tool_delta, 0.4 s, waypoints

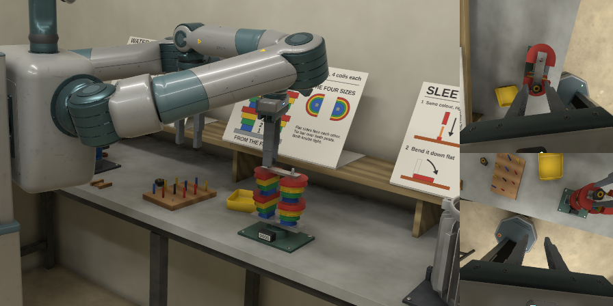R -84 444 1557, 0 100 0, 85 0 -53, 43. L 128 496 1596, 0 100 0, -34 0 -94, 42. Base. Camera 707, 1 29 96, 100 -5 0

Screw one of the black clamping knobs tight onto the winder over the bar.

R500500500 L500500499500500377500 B500500500
